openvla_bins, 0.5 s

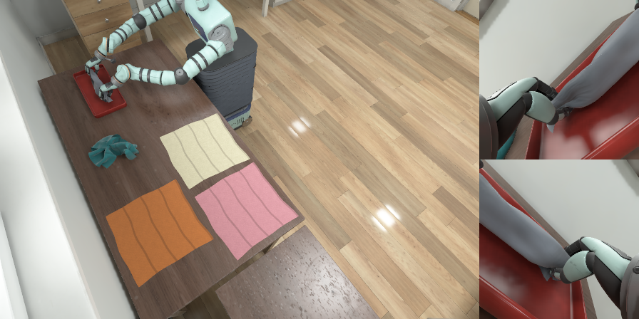R -859 -492 1542, -30 66 69, -76 27 -59, 0, tips 13 32 103, 17 46 104, 4 42 105. L -741 -342 1461, -36 59 73, 76 -27 59, 2, tips 14 -32 103, 18 -45 104, 4 -47 104. Base. Camera 1965, 5 -49 -87

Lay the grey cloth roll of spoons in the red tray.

128 128 127 131 132 125 158 127 101 131 128 153 130 128 151 129 128 128 128 131 133 125 157 127 153 131 128 103 130 128 109 129 128 128 128
